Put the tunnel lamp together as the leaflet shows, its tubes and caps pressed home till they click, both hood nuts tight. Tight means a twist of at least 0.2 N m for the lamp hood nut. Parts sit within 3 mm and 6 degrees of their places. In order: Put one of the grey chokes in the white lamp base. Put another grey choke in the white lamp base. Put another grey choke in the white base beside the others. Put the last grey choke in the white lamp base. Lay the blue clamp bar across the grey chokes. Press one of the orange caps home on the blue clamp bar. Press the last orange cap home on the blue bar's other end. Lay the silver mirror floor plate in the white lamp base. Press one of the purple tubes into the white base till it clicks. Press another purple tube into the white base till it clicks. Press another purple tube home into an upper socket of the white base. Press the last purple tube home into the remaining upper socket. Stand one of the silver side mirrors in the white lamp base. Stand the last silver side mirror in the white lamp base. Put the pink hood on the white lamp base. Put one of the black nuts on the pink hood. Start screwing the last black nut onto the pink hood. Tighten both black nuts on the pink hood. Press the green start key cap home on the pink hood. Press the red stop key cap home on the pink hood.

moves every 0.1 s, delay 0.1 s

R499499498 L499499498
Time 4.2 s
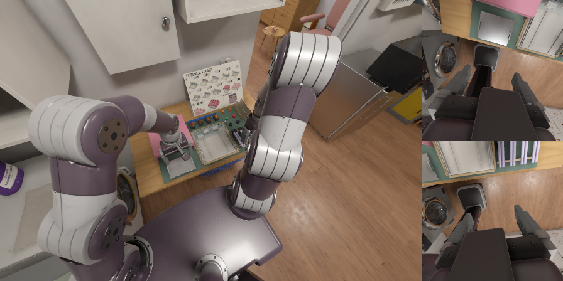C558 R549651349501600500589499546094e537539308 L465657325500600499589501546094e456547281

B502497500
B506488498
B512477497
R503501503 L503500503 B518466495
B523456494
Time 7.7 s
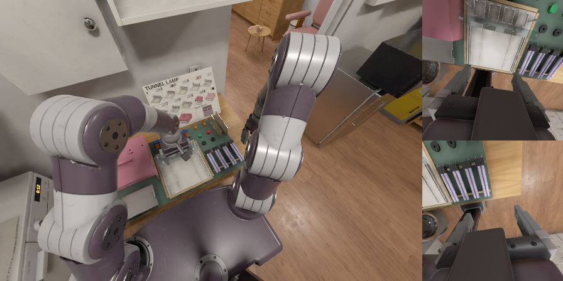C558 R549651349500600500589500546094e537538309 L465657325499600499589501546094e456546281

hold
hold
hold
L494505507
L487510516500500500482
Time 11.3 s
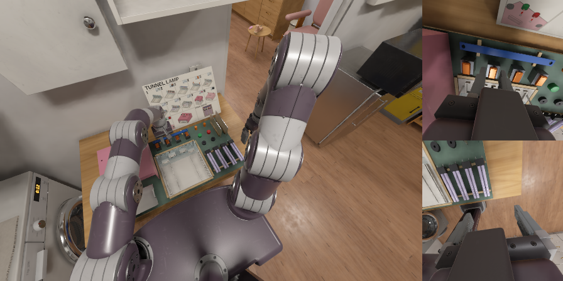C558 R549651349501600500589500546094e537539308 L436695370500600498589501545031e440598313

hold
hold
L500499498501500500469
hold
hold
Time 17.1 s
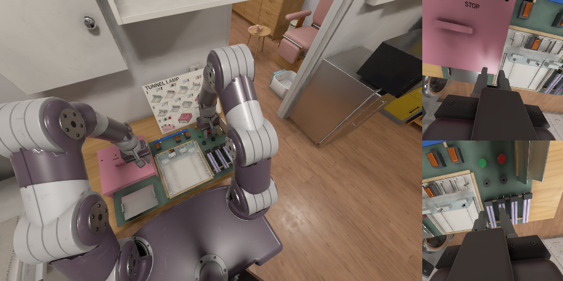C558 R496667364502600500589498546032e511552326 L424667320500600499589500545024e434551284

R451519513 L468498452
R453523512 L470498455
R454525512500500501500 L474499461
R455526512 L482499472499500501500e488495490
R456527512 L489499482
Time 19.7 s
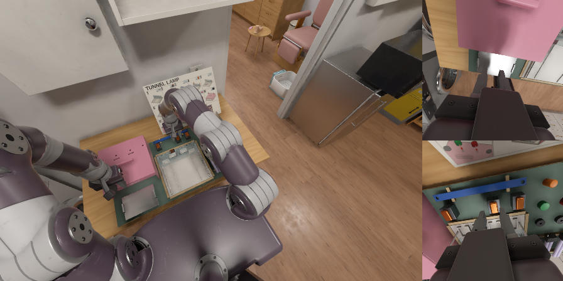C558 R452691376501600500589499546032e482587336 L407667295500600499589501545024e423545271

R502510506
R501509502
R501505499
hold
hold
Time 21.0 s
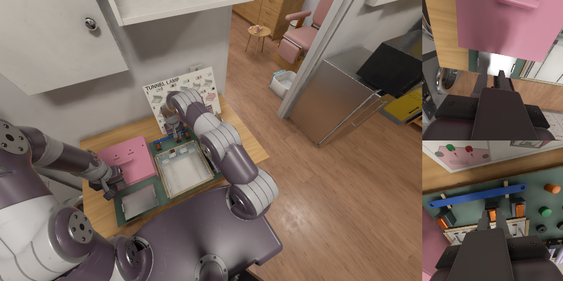C558 R452695379501600500589499545018e482591338 L407667295500600499589501545024e423545271

R502485492
R506480482 L501499499
R511481471499500500500
R512487467
R511495470499499500500
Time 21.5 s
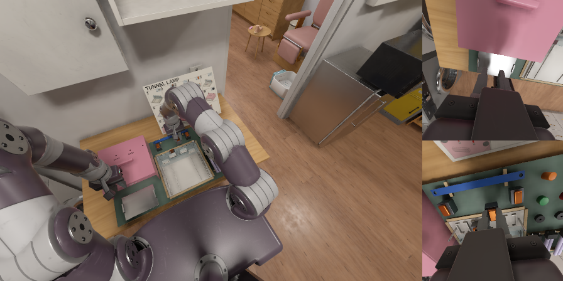C558 R455689371500600500589500545018e484581334 L407667295500600499589501545024e424545270

R508499478
R505500487
hold
R501499498
hold
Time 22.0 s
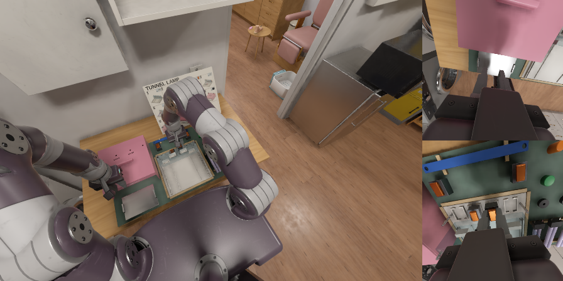C558 R458688362500600500589500546018e484575330 L407667295500600499589501545024e423546271

hold
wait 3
R502499498
R503500496
R503500495
R503501495501501500500
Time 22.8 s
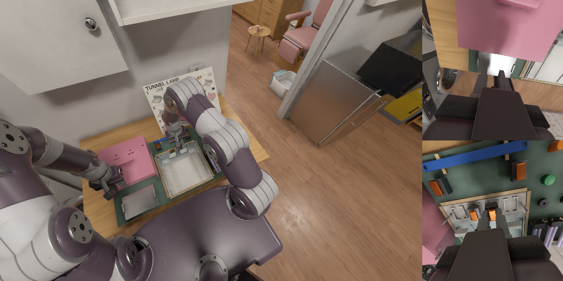C558 R458689361500600499589500546018e484575330 L407667295500600499589501545024e423545271

R502502496
R501503498
R501504499
R501505499
R501505499
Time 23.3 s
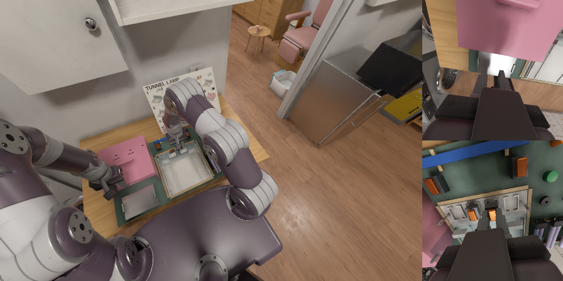C558 R459691360500600500589500545018e484576330 L407667295500600499589501545024e423545271

R501505499
R501504499
R501502499
R501500499
hold
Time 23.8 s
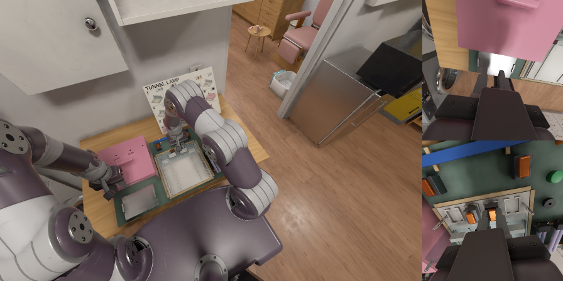C558 R459694360500600500589500545018e483578331 L407667295500600499589501545024e423545271

hold
R501500499500500500510
R501500499500500500506
hold
hold
hold
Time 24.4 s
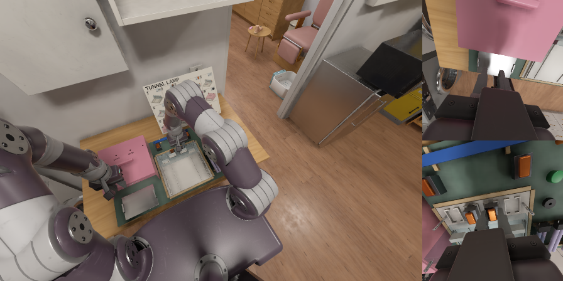C558 R459694360500600500589500545024e483578331 L407667295500600499589501545024e423545271

hold
R501489499 L504500509
R501477499 L507502521500500500507
R503464499 L510503534
R507455499 L512504543
R516453498 L514504549501499500500
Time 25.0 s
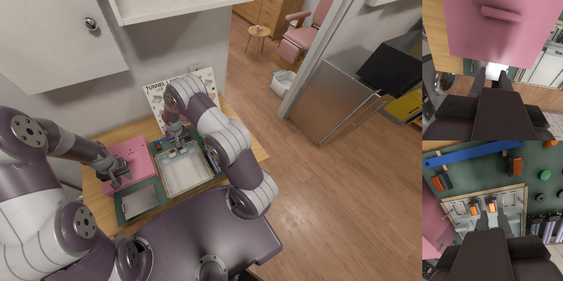C558 R459685359500600501589500545024e485572328 L409668304499600498589501545031e425548276

R525458498 L514504550
R538470497 L515505550
R548484497499500499500 L514505550
R553493497 L514505551
R554497497 L514504551
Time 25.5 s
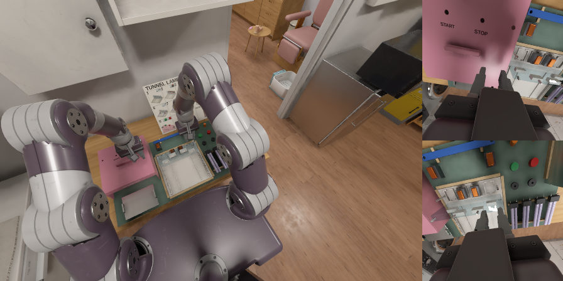C558 R477667358500600500589500545024e498556323 L416671333499600498589502546031e429558290

R553497497 L514505550501499500500
R554498496 L513508548
R554498496 L511518542
R553498496 L509529535
R549498496 L506536523
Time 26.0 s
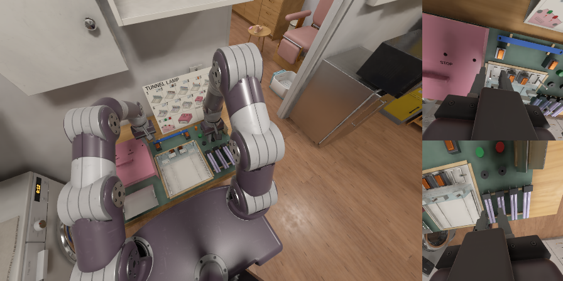C558 R505666357500600500589500545024e514550322 L422678357499600497588502547031e433574304

R542498496 L503537513
R530499496 L501527505
R518499497 L499516501
R508499497 L499507499
hold
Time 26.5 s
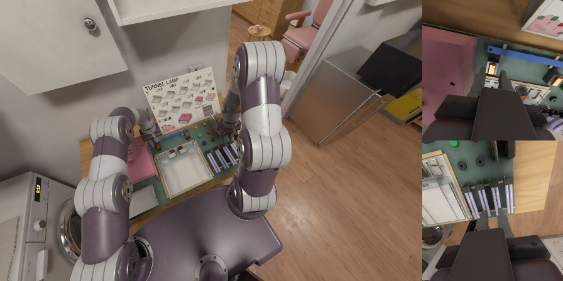C558 R521666355500600500589500545024e524548322 L423692363499600498588502547031e433590310

hold
R500499499 L499499499
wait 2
L499499498
R499499498
L499499498
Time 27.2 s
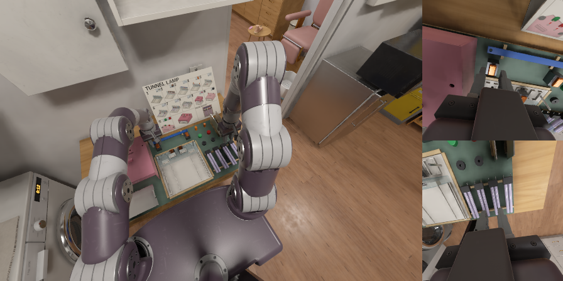C558 R522666355501600500589500545024e524548322 L423692363499600499588502547031e433591310

hold
hold
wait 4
L499505499500500499500
L499511499500501499500
L500512499
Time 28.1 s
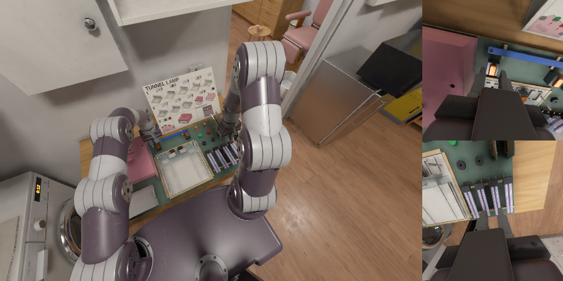C558 R521666355501600500589500545024e524548322 L423693363499600498588501547031e433591310

L500509499500501499500
L500504499
hold
hold
hold
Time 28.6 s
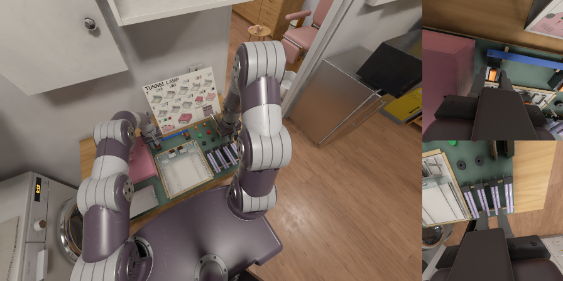C558 R522666355501600500589500545024e524548322 L423697363501600498589500546031e432595311

L500499498500500500469
hold
hold
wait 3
L501489497
L503477494
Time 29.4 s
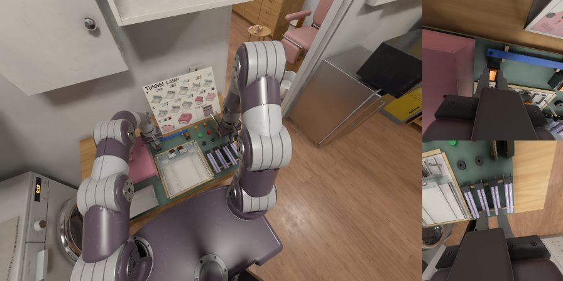C558 R522666355501600500589500545024e524548322 L423697363500600498589500546017e432595311

L510467485501500500500
L517464475
L520471470
L519484472
L513504480
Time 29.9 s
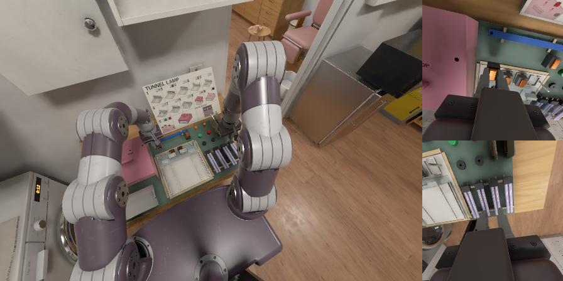C558 R522666355501600500589500545024e524548322 L429683354500600500589500546017e436576305

L507517489500500500500
L503519495
L500513498
L500506498
L500501498
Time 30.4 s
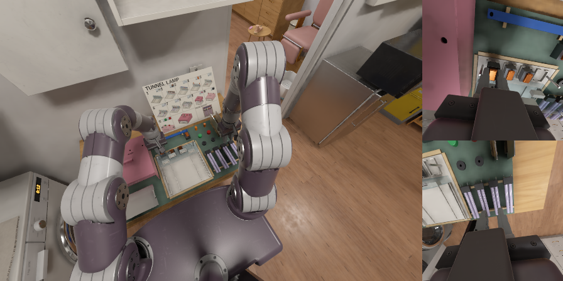C558 R521666355501600500589500545024e524548322 L433690349500600499589500545017e438577305

hold
hold
hold
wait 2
L500498498
L501499496
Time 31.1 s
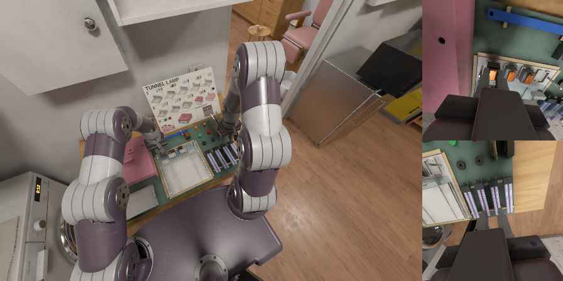C558 R521666355501600500589500545024e524548322 L433690349500600499589500545017e438578305

L501500495499500500500
L502501495
L502502495
L501503496
L500504498
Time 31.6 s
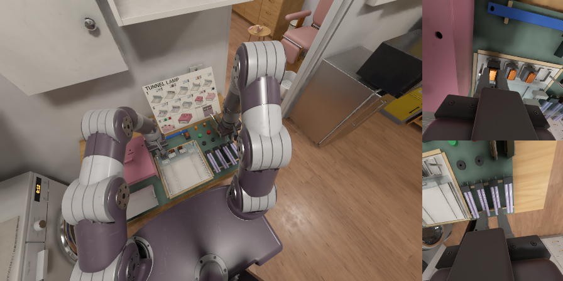C558 R521666355501600500589500545024e524548322 L434691347500600498589501545017e439578305

L499505498
L499504498
L500504499
L500504499
L500504498
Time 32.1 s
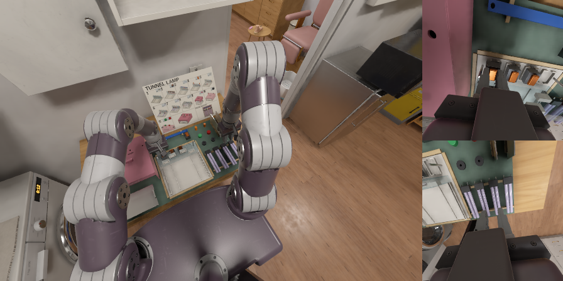C558 R521666355501600500589500545024e524548322 L434694347500600498589501545017e439580306

hold
hold
L500500499500500500510
L500500499500500500506
hold
